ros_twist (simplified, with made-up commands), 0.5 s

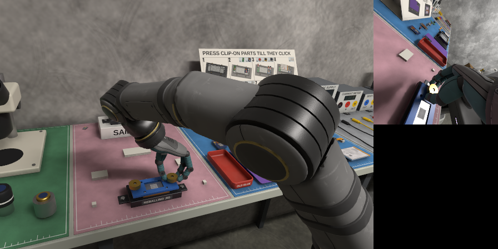R 429 -5 41, 0 0 -100, -62 -78 0, 20, tips 13 22 104, 21 52 105, 5 55 105. Base. Camera 107 358 407, 57 -70 -43, -75 -65 7

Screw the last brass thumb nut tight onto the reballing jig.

twist: {linear: {x: -0.002, y: 0.001, z: 0.002}, angular: {x: 0.00, y: 0.00, z: 1.22}}
gripper: {position: 0.026}
thumb: {thumb_x: -0.001, thumb_y: -0.007, thumb_z: 0.000}
index: {index_x: 0.000, index_y: 0.006, index_z: 0.000}
middle: {middle_x: 0.000, middle_y: 0.006, middle_z: 0.001}
cmd_vel: {linear: {x: 0.000, y: 0.000}, angular: {z: 0.000}}
